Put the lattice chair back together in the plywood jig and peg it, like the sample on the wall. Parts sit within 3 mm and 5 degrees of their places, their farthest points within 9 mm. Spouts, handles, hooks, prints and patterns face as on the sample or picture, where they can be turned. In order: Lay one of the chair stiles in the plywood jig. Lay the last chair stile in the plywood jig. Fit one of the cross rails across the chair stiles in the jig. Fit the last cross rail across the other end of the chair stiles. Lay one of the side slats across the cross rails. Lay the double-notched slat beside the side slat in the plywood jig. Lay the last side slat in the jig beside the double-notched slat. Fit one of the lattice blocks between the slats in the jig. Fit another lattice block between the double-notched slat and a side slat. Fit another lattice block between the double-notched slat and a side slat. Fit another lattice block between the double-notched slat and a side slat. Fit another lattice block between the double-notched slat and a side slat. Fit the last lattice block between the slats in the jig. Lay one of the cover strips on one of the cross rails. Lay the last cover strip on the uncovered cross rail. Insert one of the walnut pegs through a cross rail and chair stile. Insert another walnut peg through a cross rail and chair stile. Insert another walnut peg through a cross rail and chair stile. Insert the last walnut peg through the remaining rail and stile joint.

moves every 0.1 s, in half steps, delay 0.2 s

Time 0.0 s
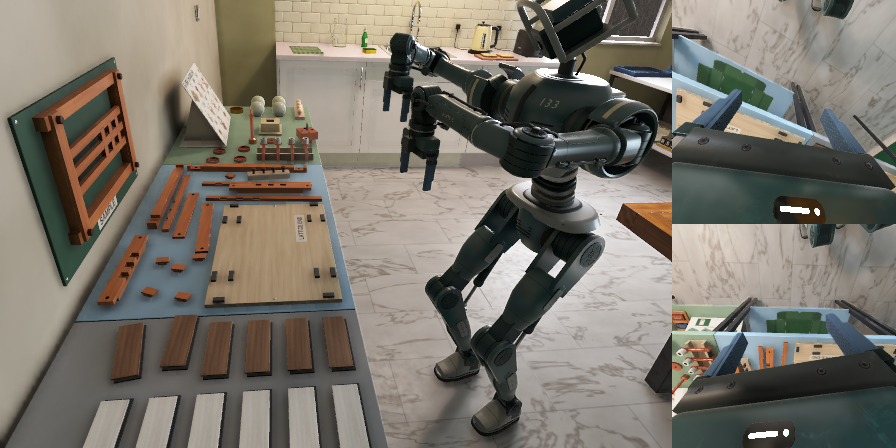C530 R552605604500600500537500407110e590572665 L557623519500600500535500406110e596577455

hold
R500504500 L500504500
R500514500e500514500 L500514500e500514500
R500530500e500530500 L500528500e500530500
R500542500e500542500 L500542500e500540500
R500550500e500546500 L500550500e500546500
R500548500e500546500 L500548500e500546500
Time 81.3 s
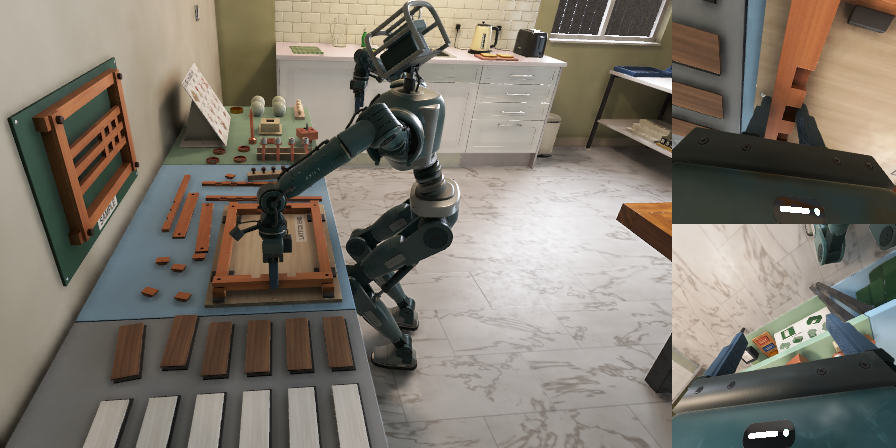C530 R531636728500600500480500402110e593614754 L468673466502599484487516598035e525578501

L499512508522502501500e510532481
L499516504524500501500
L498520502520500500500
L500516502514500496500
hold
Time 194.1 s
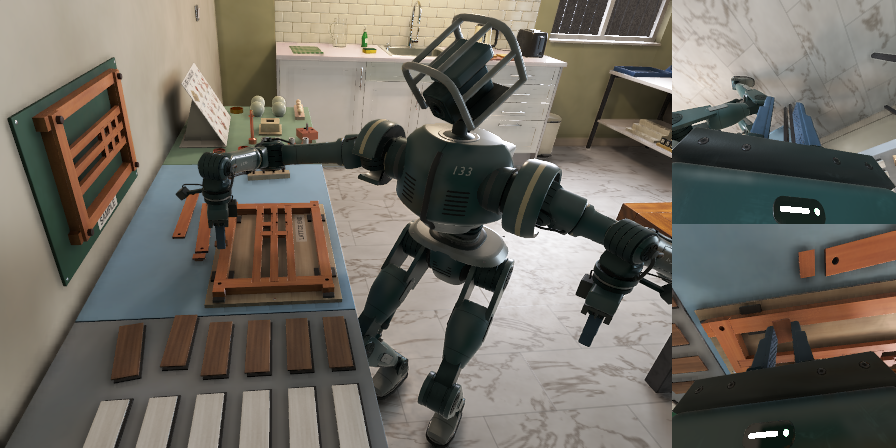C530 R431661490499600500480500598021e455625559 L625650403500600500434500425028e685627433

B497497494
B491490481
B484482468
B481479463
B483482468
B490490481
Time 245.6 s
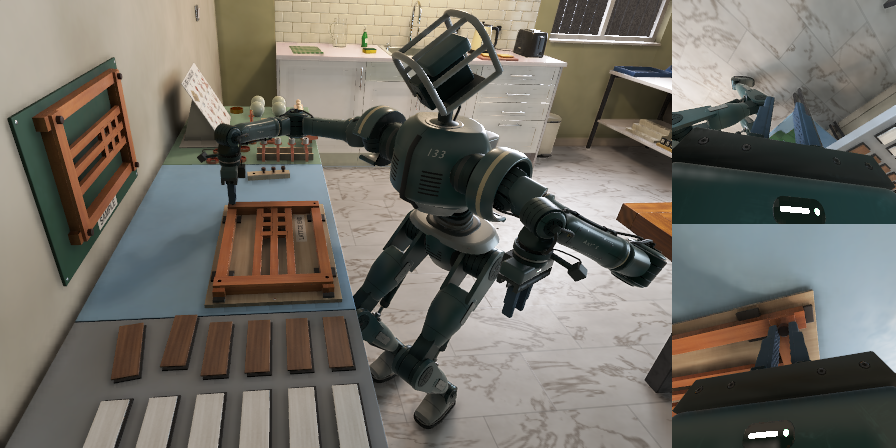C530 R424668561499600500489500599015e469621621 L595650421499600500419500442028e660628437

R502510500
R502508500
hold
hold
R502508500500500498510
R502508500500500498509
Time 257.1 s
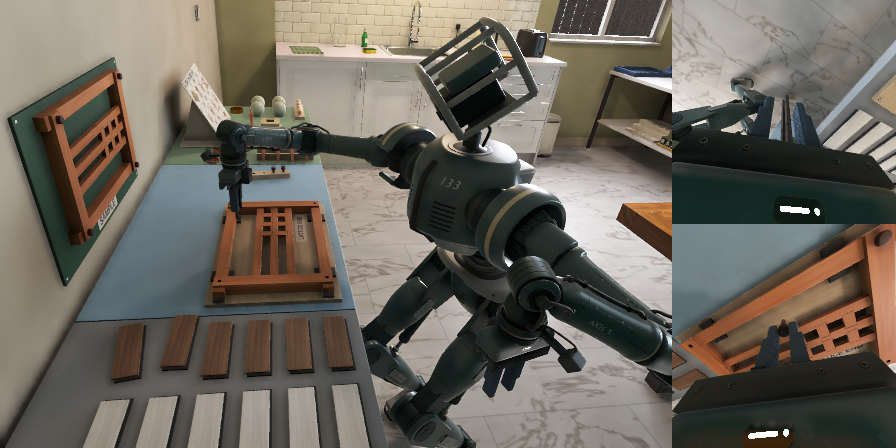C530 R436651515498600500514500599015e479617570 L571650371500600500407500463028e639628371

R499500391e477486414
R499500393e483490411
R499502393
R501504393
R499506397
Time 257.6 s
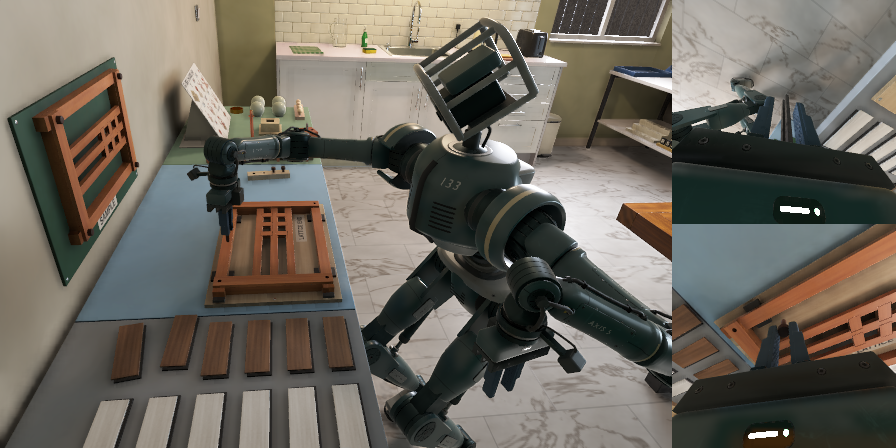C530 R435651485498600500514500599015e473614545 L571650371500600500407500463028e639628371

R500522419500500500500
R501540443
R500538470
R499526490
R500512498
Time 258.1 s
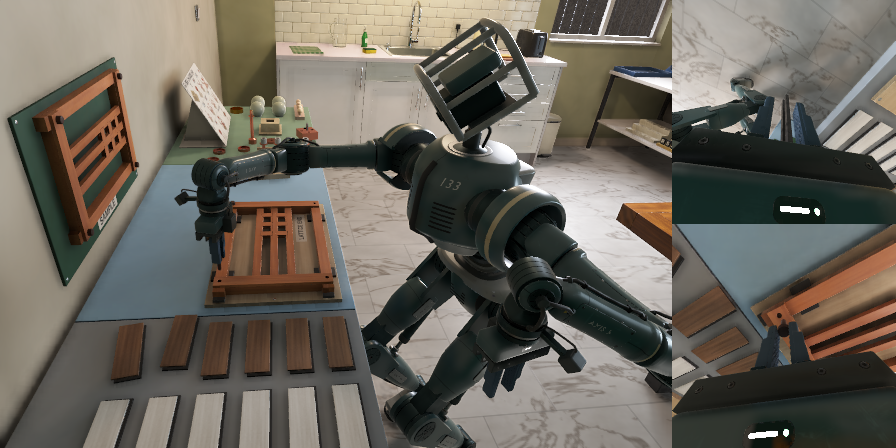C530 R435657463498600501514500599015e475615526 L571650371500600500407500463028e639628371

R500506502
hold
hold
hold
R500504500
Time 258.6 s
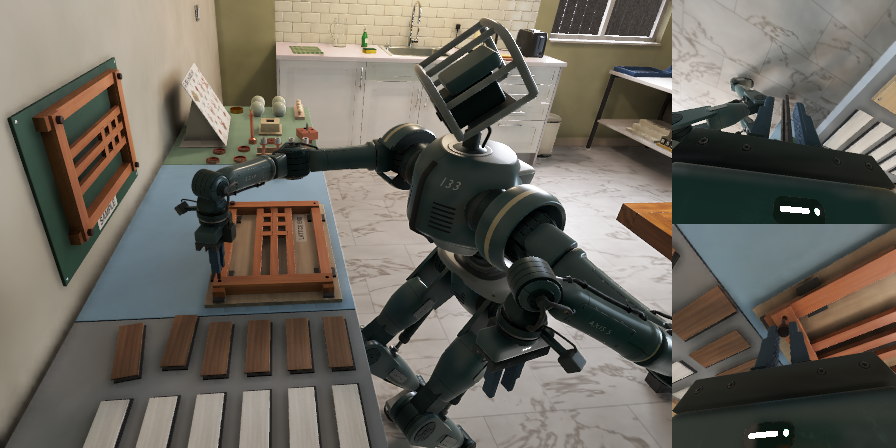C530 R435659463498600500514500599015e475616526 L571650371500600500407500462028e639628371

R498510502500500498500
R498512502
R500512500
R500512498
R500514498
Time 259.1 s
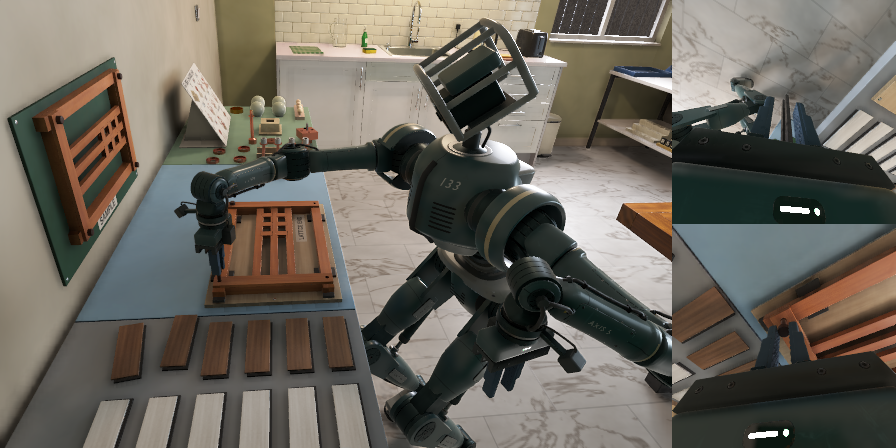C530 R435662463499600500514500599015e475617526 L571650371500600500407500462028e639628371

R500522498
R502528500
R502524500
hold
hold
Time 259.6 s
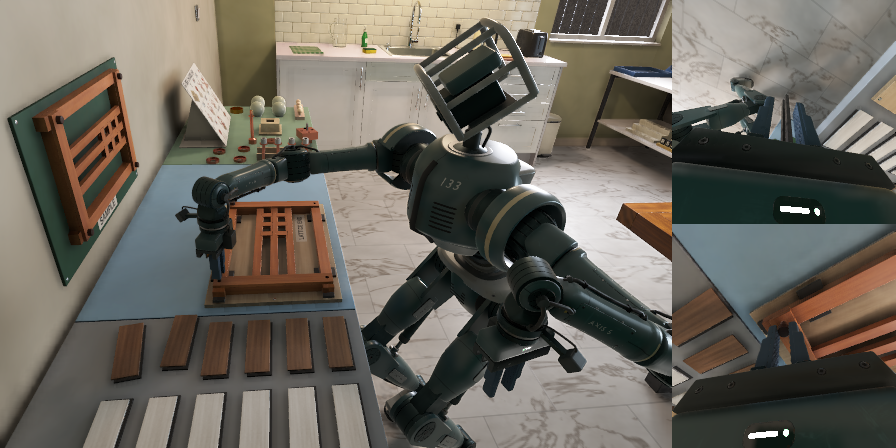C530 R435665463498600500514500599015e475619526 L572650371500600500407500463028e639628371

hold
R502520500
R502528500
R500530500
R500528500
R502516500
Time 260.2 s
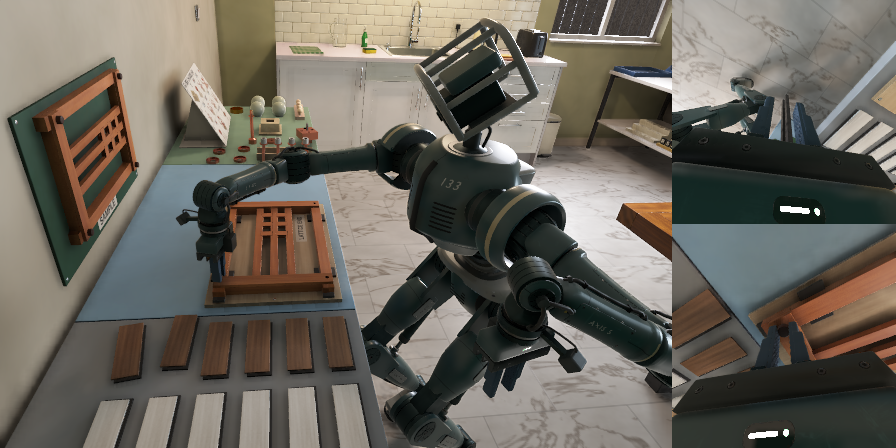C530 R435667463498600500514500599015e475620526 L572650371500600500407500462028e639628371

R502508500
hold
hold
R502506500500500498510
R502506500500500498509
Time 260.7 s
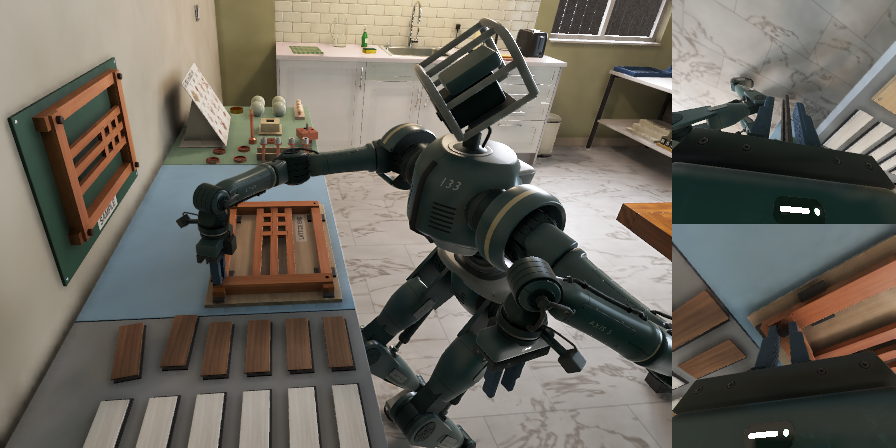C530 R435668463498600500514500599015e475620526 L572650371500600500407500462028e639628371

hold
hold
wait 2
R500486500
R500470504
R500452520
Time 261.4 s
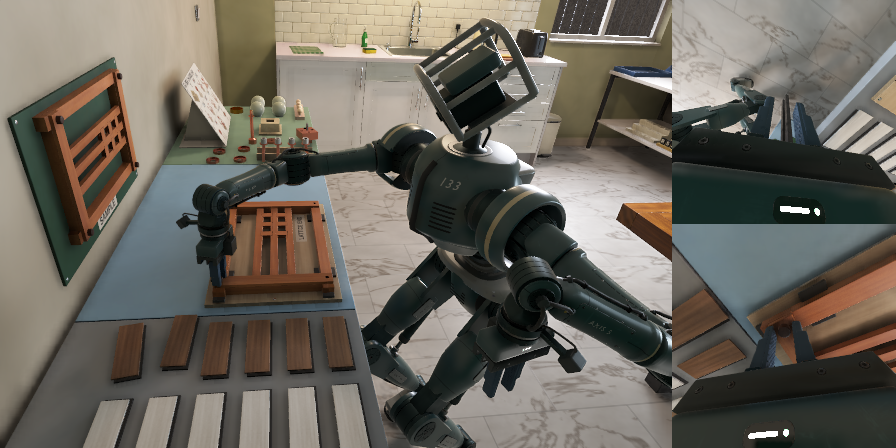C530 R435666463499600500514500599024e475620526 L571650371500600500407500463028e639628371

R501448542500500500503
R503466572
R506488596
R505498606500500500500
R505500608
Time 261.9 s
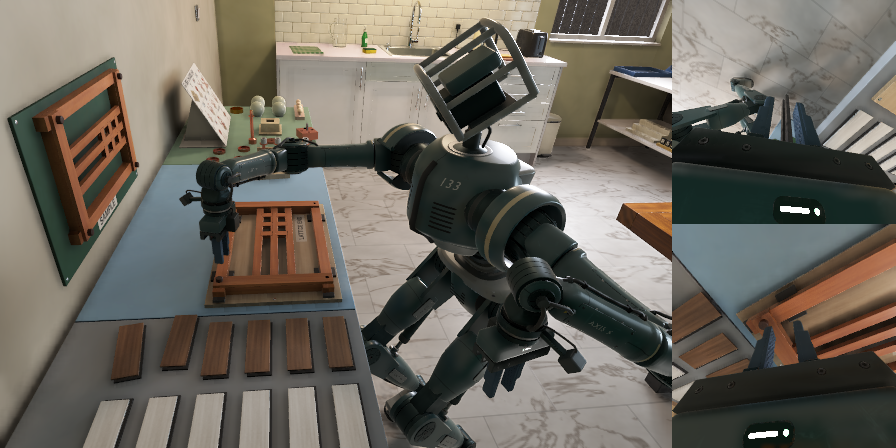C530 R436658481499600500514500599027e473617542 L571650371500600500407500463028e639628371

R507500606
R507500606
R505500608500500500500
R505500608
R507500606
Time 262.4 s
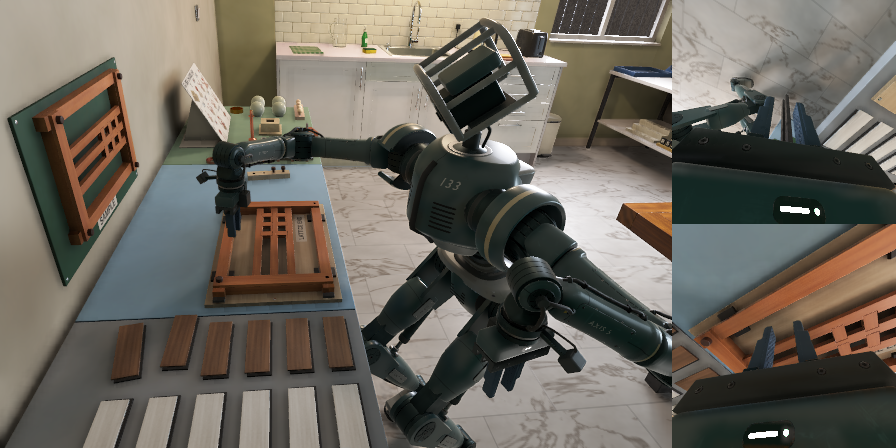C530 R438658507499600500514501599027e479618569 L571650371500600500407500462028e639628371

R507500606
R507500608
R507500608
R507498606
R505500606
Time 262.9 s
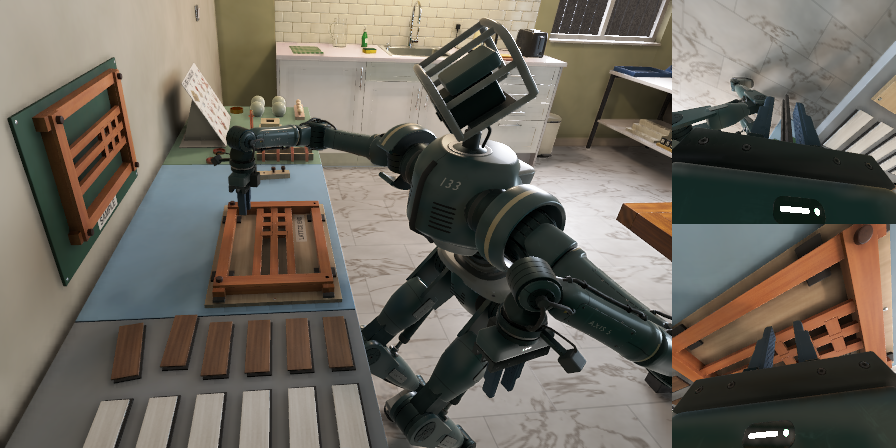C530 R440658537499600499514501599027e492617590 L571650371500600500407500462028e639628371

R505500606
R507500606
R507500608
R507500608
R507500606
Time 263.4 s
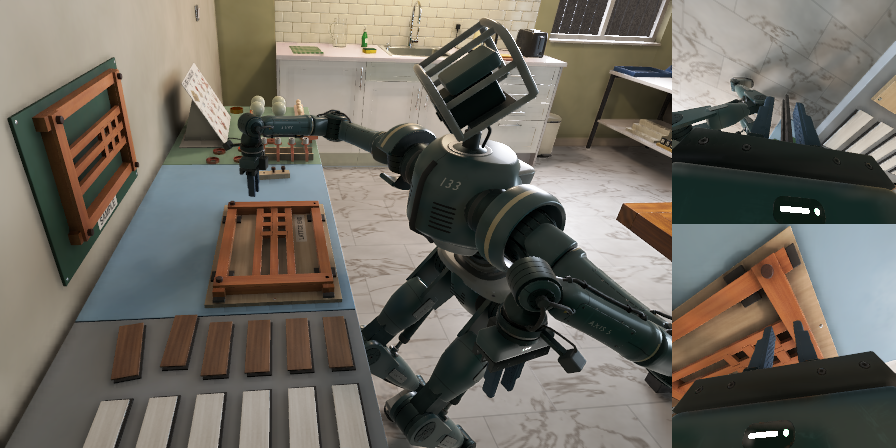C530 R442658566500600499514501599027e506614604 L571650371500600500407500462028e639628371

R507500608
R507498606
R507498606
R507500608
R507500608
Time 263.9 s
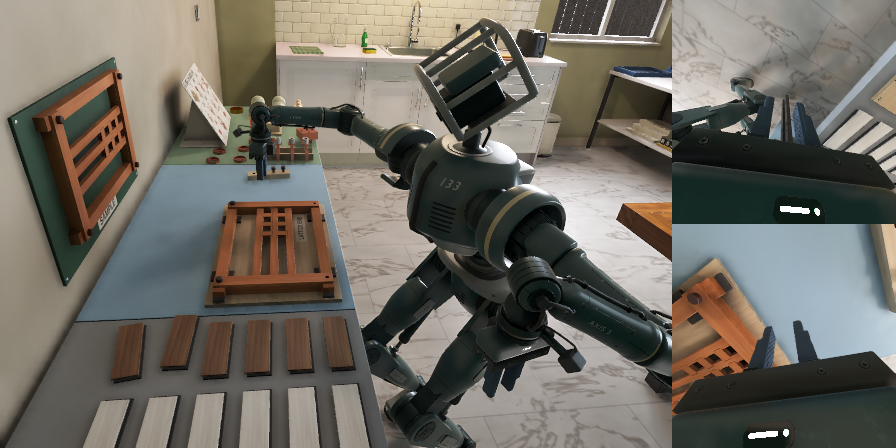C530 R444658596500600499514501599027e517611610 L571650371500600500407500462028e639628371

R509500606
R509502606
R507504604
R506506600
R506522580
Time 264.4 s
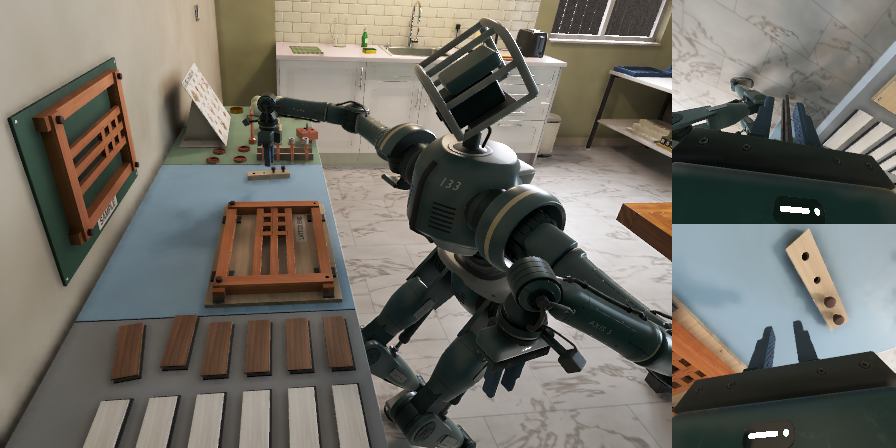C530 R446659625500600499514501599027e519610611 L571650371500600500407500462028e639628371

R505536556
R502536530
R499526510
R498514500
hold
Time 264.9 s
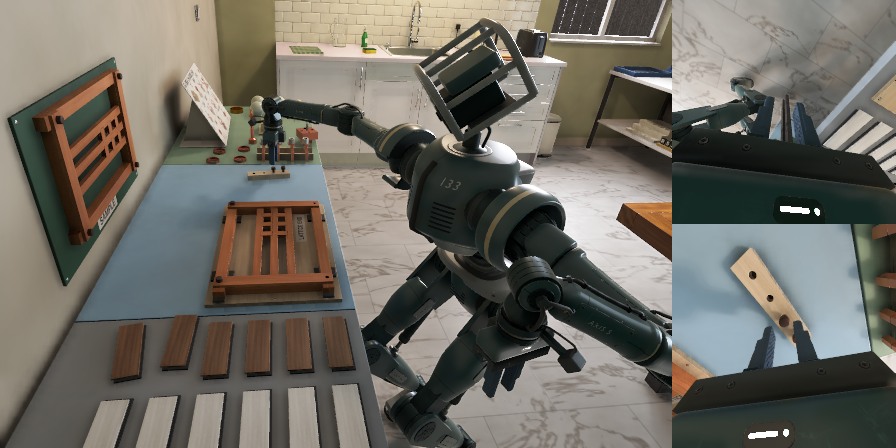C530 R447666639500600499514501599027e516612610 L571650371500600500407500462028e639628371

hold
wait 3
R500504500
R500512500
R500520500
R500520500
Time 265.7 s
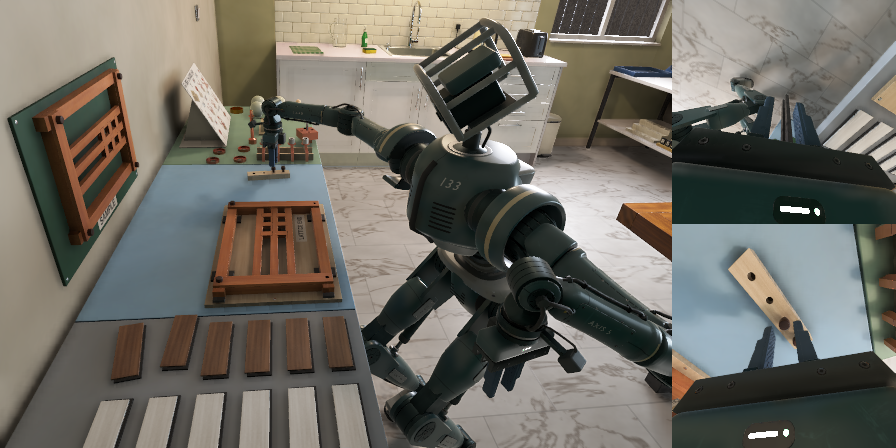C530 R447668639500600499514501599027e516612610 L571650371500600500407500462028e639628371

R500516500
hold
hold
R498500500502500502473
hold
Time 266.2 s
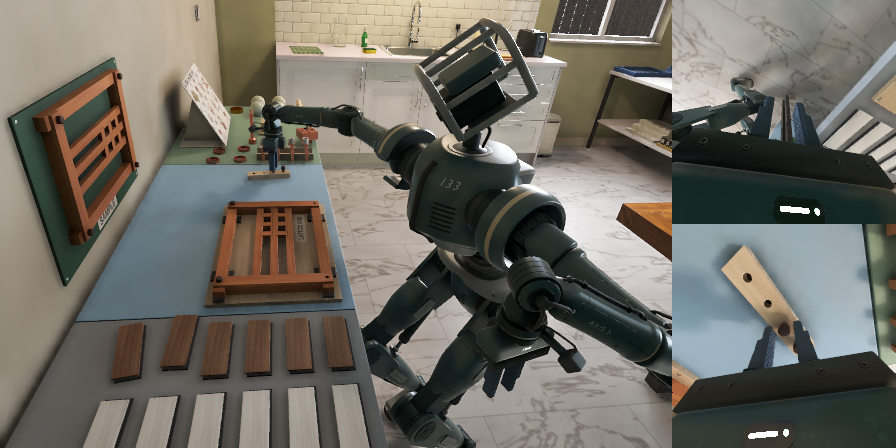C530 R447671639500600499514501599027e516612609 L571650371500600500407500462028e639628371

R500500500500500500500
hold
hold
hold
hold
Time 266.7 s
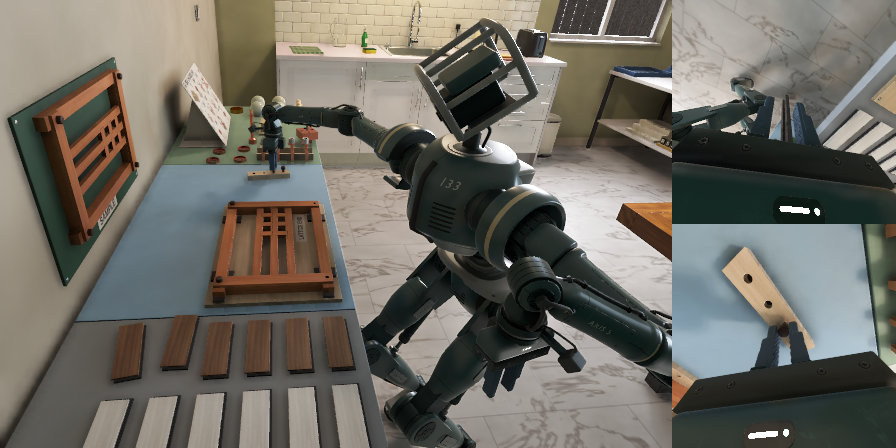C530 R447671639499600499514501599015e516612610 L571650371500600500407500462028e639628371

hold
R502484500
R502464498
R507434489
R515414476
R532430450
R545462424
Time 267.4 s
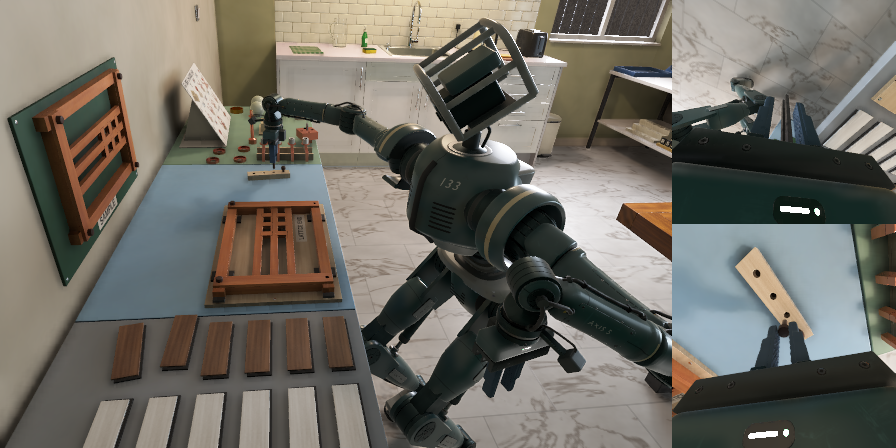C530 R449656635499600500514500599015e519610611 L571650371500600500407500462028e639628371

R553488411
R557498404e566482516
R558502402e558488511
R559502404e551492508 Le506494501
R559502404
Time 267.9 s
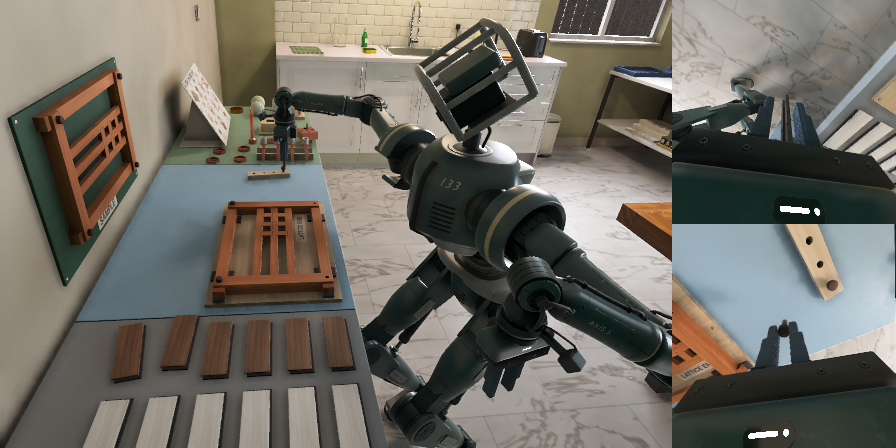C530 R463653612499600500514500599015e538604616 L571650371500600500407500463028e639628371

R558502402
R558504402
R556504402e520500502
R558504402e510506501
R557506406
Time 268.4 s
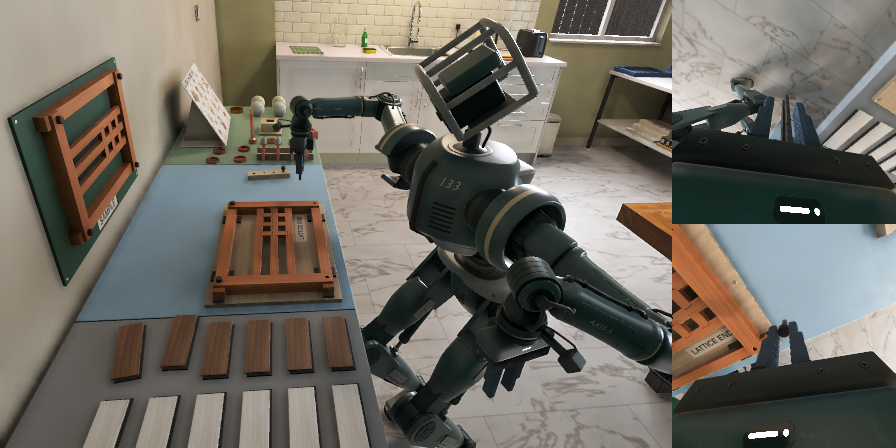C530 R479653586499600500514500599015e548602617 L571650371500600500407500462028e639627371

R545520424
R533534441
R518536468
R507528489
R502514498
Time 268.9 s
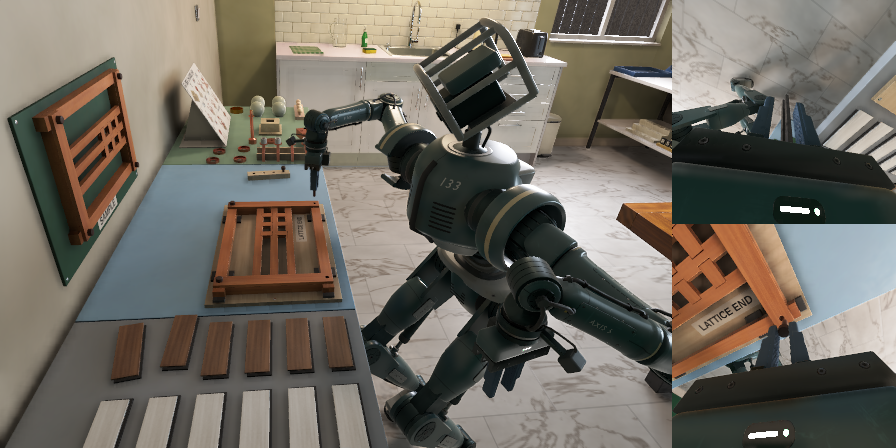C530 R490659568500600499515501599015e547602617 L571650371500600500407500462028e639627371

hold
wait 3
R498506500500500498500
R498512500
R498512500
R500510500
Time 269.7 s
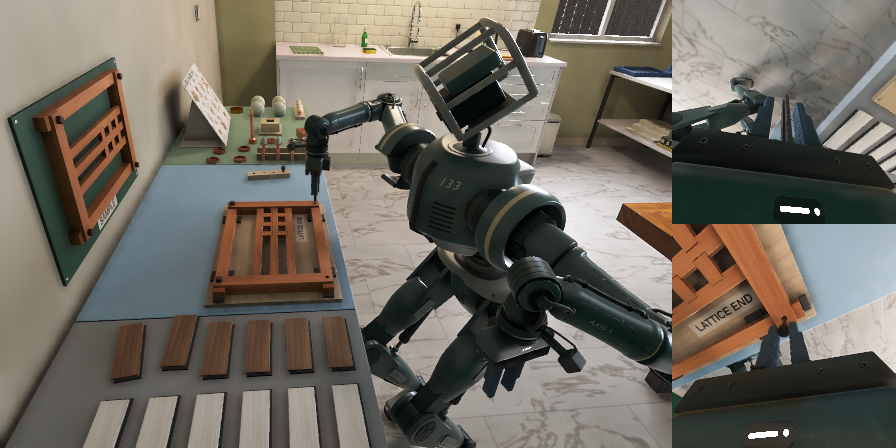C530 R490661568500600499515501599015e546602617 L571650371500600500407500462028e639627371

R500512500
R502516500
R502522502
R502526502
R502520502
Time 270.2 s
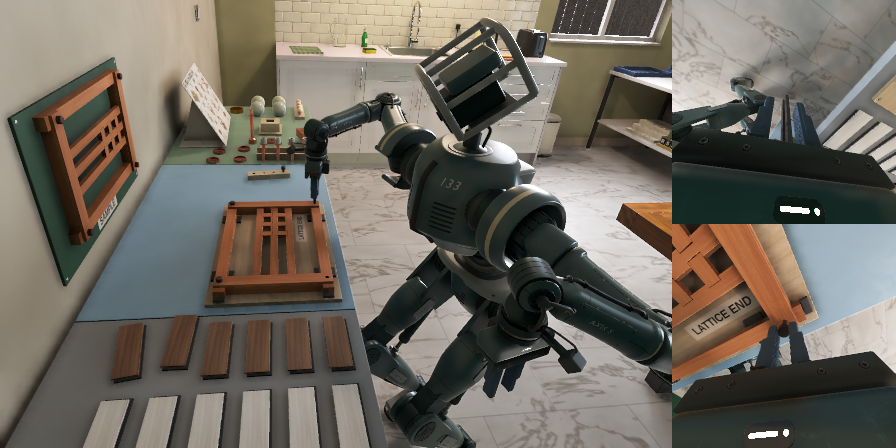C530 R489664568500600499515501599015e546601617 L572650371500600500407500462028e639627371

hold
hold
R502508500
hold
R502516500
R502522500
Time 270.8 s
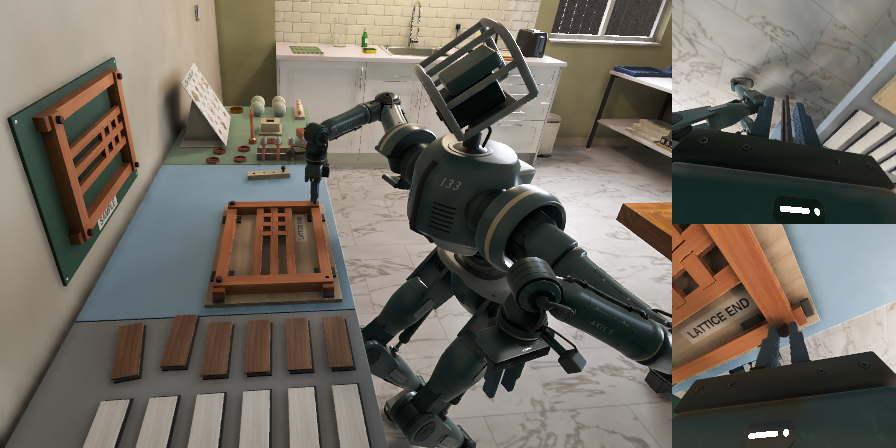C530 R489666568500600499515501599015e546601617 L572650371500600500407500462028e639627371

R502526502
R500528502
R500516500
R500510500
R500508500
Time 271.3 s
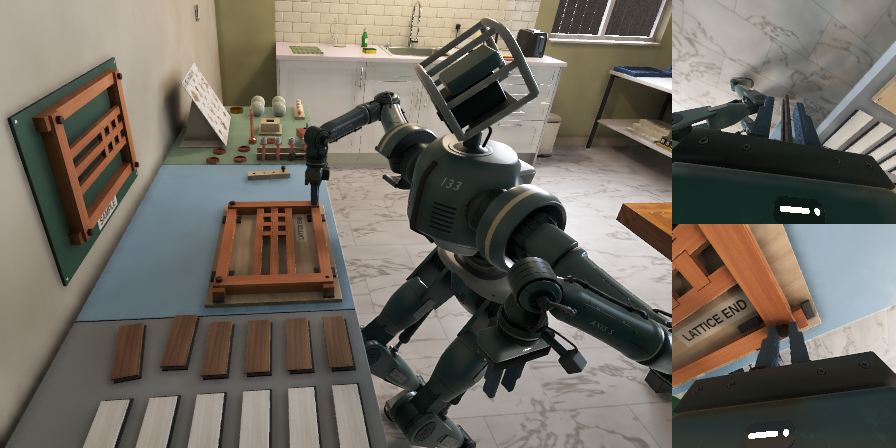C530 R490669568500600499515501599015e546601617 L572650371499600500407500462028e639627371

hold
hold
R500508500500500498510
R500508500500500498509
hold
hold
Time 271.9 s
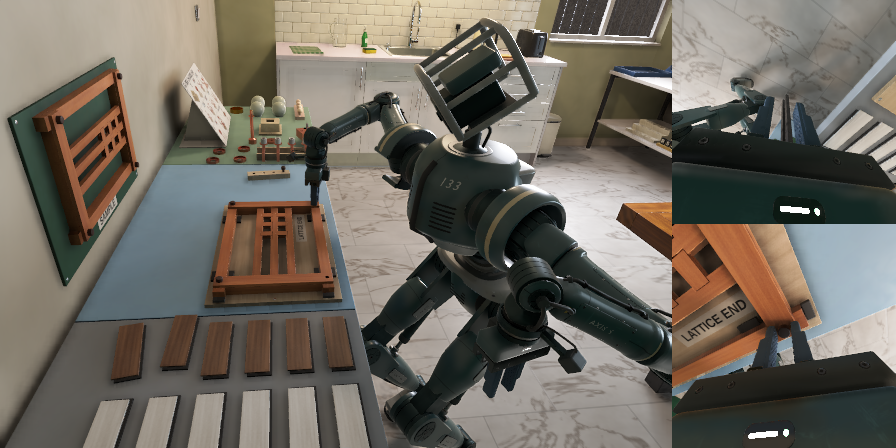C530 R490669568501600499515501599024e545601617 L571650371500600500407500462028e639627371

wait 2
R500488502
R499472504e506508501
R492458517
R484458536500500502503
R471474562
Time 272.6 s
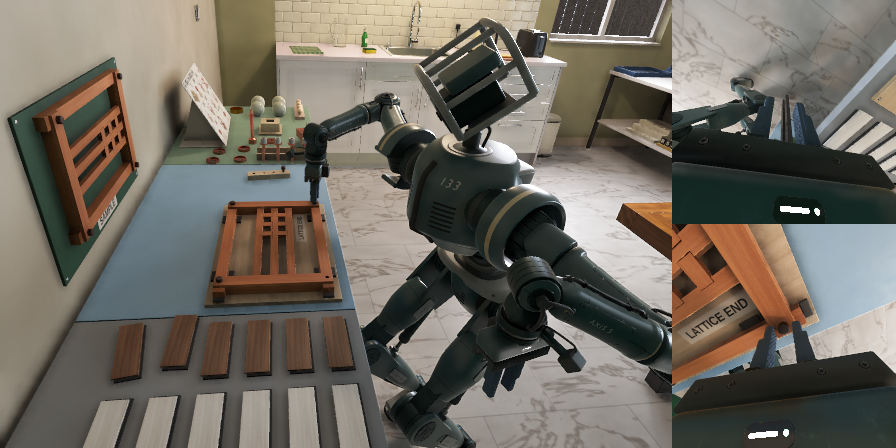C530 R489664570501600499515501599024e547602617 L571650371500600500407500462028e639627371

R462490583
R457500596
R457502596e496506500
R457500596e490512501
R456500596
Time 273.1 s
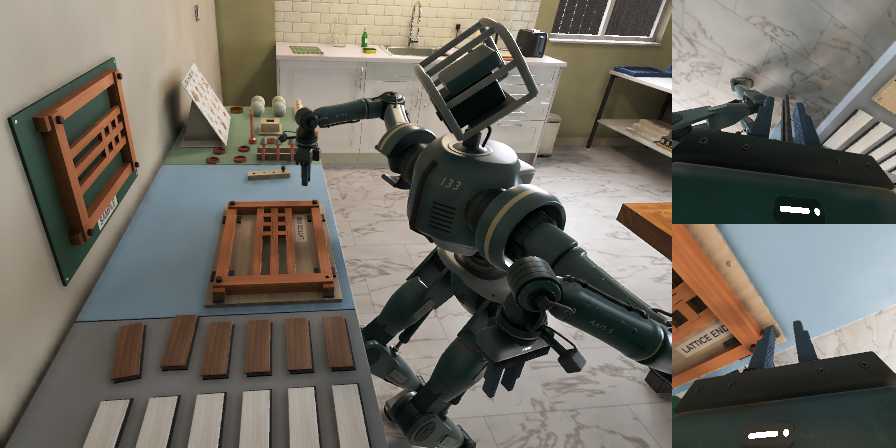C530 R479661592500600498515502599027e549601617 L571650371500600500407500462028e639627371

R456500596
R456500596
R456500596
R455502594
R457502594
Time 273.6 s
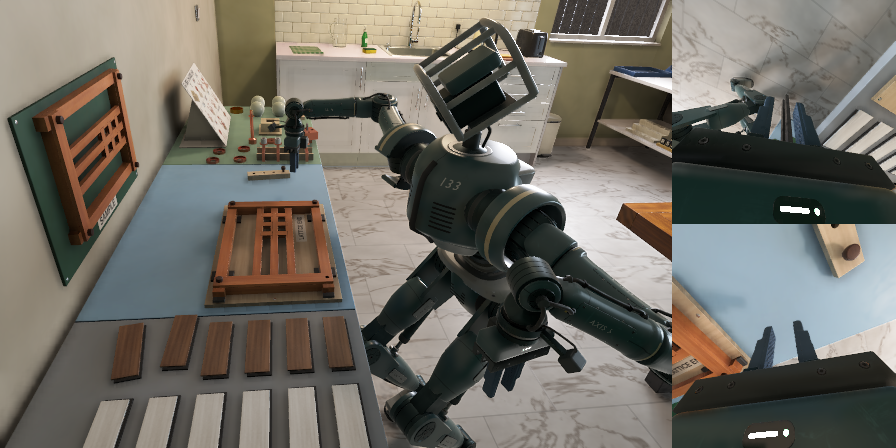C530 R467661619500600498515502599027e541603617 L571650371500600500407500462028e639627371

R459504590
R467516573
R476530549
R485530526
R493522509
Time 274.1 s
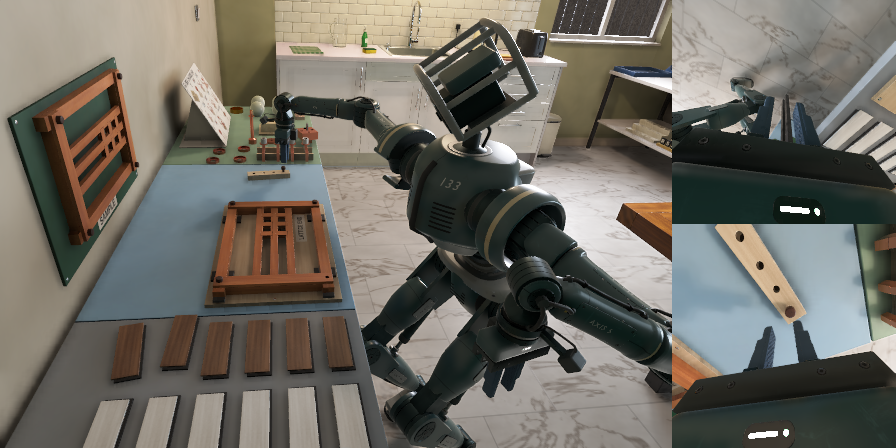C530 R457665641500600499514501599027e527607614 L571650371500600500407500462028e639627371

R498512500
hold
hold
hold
hold
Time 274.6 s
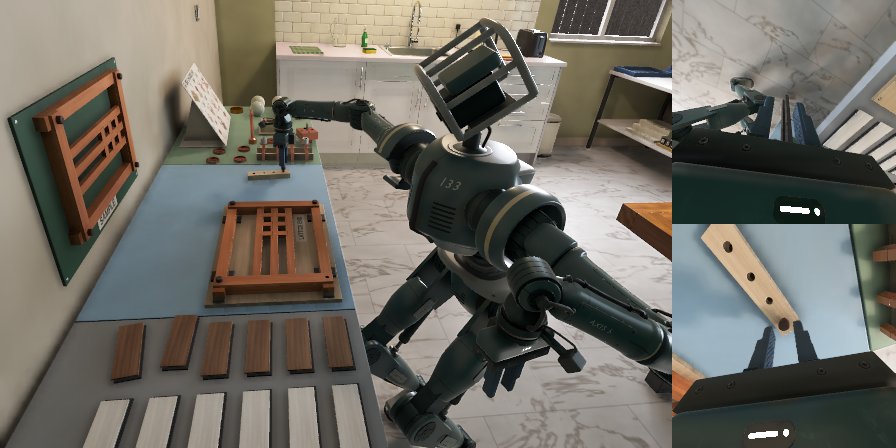C530 R456667641500600499514501599027e526608613 L571650371500600500407500462028e639627371

R500506500
R500512500
R500518500
R500522500
R500514498
hold
R500500500
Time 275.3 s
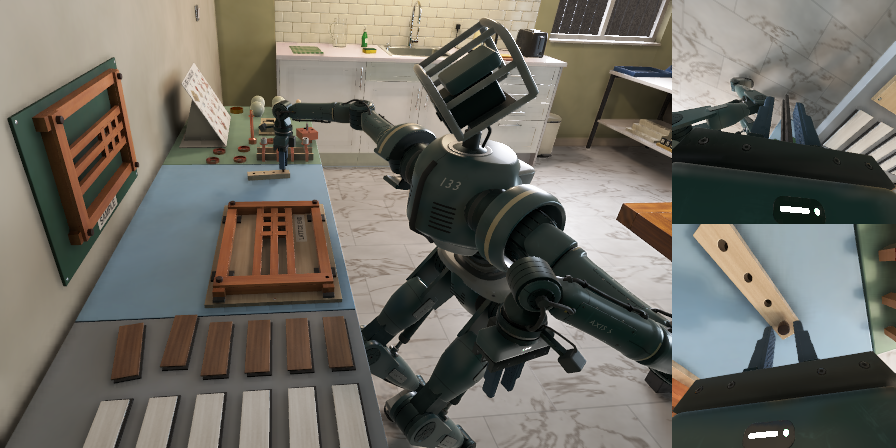C530 R457671641500600499514501599027e526608613 L571650371500600500407500462028e639627371

R500500502500502500473
hold
hold
hold
hold
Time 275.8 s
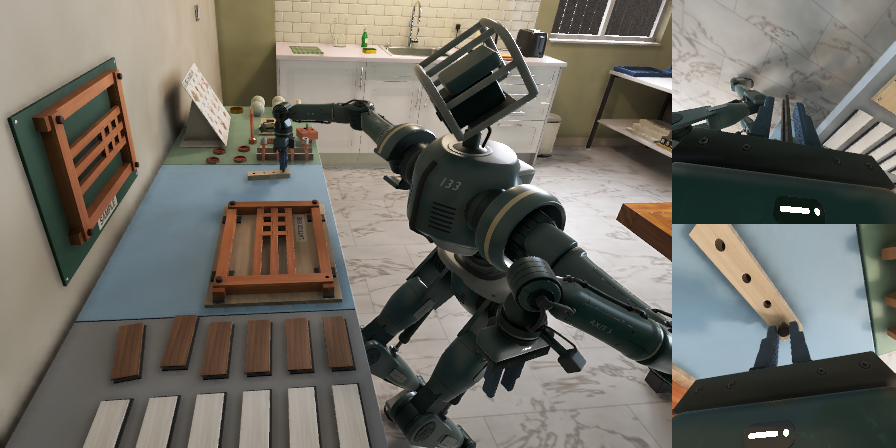C530 R456671641500600499515501599015e525608613 L571650371500600500407500462028e639627371

hold
R500486500
R500468498
R501438490e508500503
R501416476e511504505
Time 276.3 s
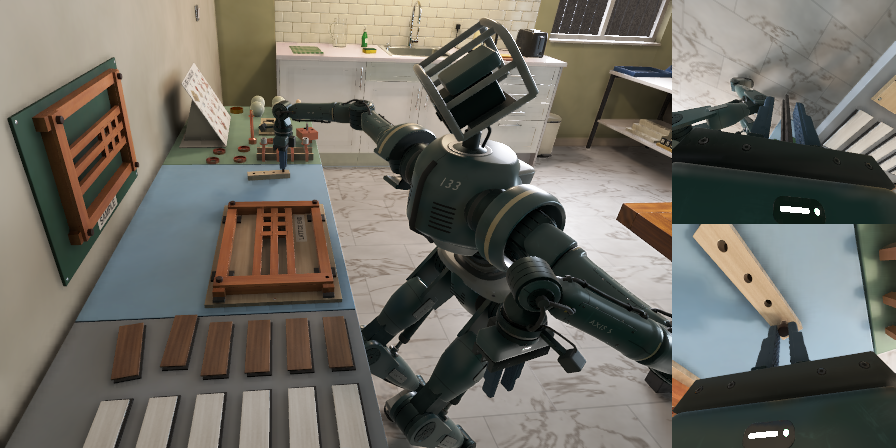C530 R456668641500600499515501599014e526607613 L571650371500600500407500462028e639627371

R504428447e517498506
R504454421e521488505
R504478405e525494505
R505492397
R505500395498498500500
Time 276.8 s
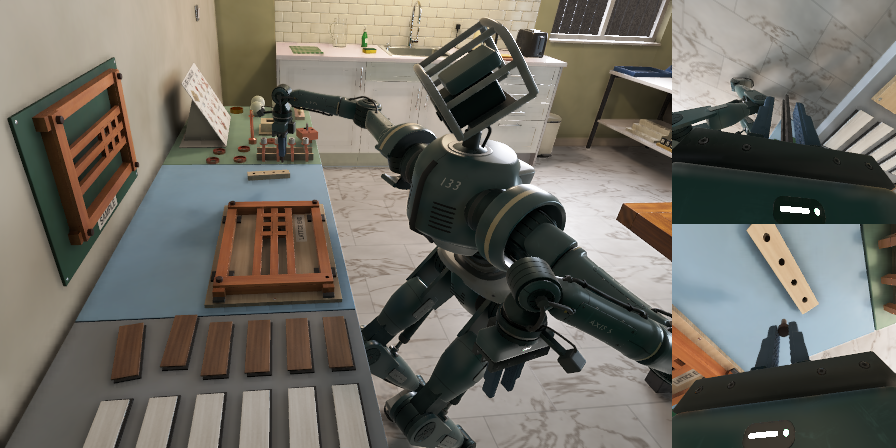C530 R457652625500600500515500599014e531607615 L572650371500600500407500462028e639627371

R505502395
R505502393
R505502393
R505502395
R505502397
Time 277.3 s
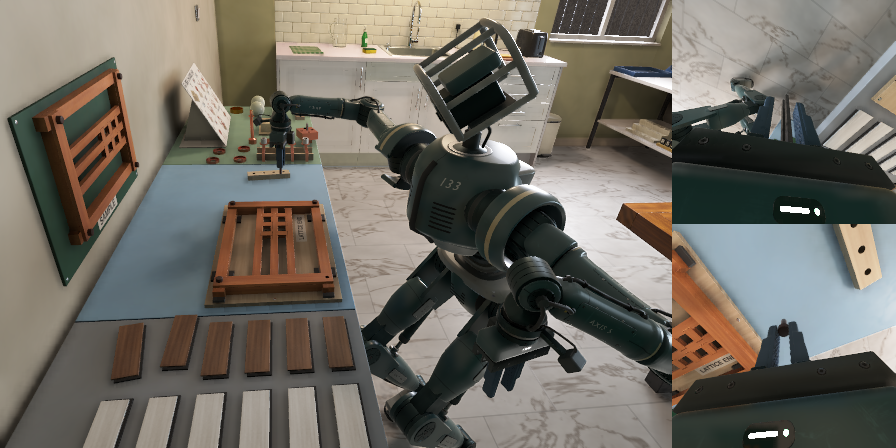C530 R459652593499600500514500599014e531606615 L571650371500600500407500462028e639627371

R503500395
R505500395
R505500397
R505500397
R505502395
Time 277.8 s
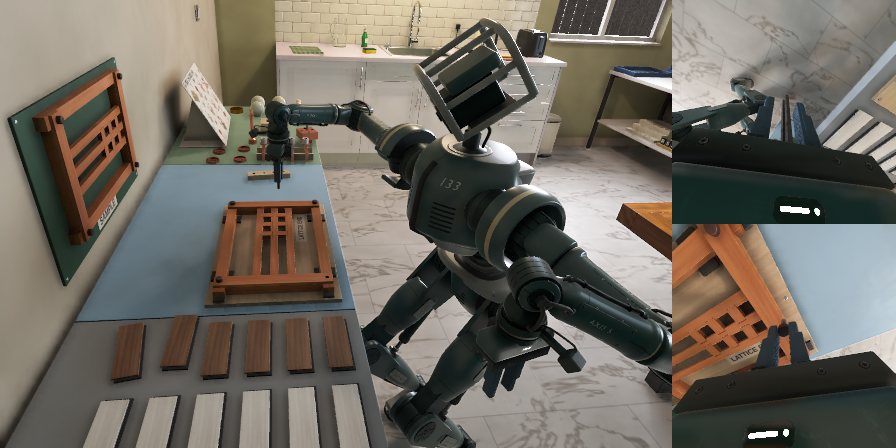C530 R460652567499600500514500599014e520610611 L571650371500600500407500462028e639627371

R505502395
R505500395e428520455
R505500397e431516448
R504500403
R505502413
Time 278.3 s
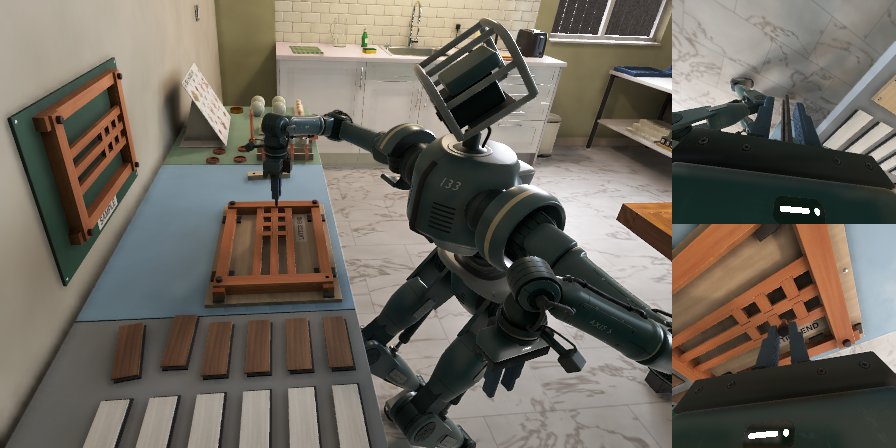C530 R462652538499600500514500599014e501615599 L571650371500600500407500462028e639627371

R503500439
R502500468
R501500488
hold
R500500500
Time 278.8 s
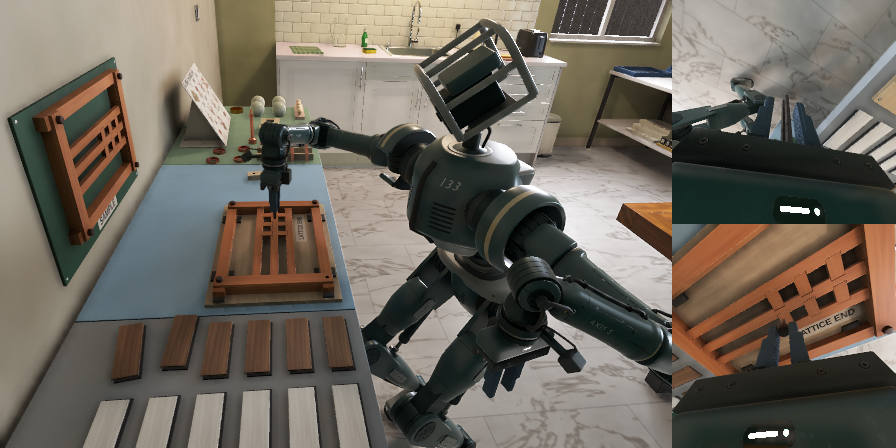C530 R462652524499600500514500599014e492618590 L571650371500600500407500462028e639627371

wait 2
B498497504
B495493511
B491488519
B488483526
B485479534
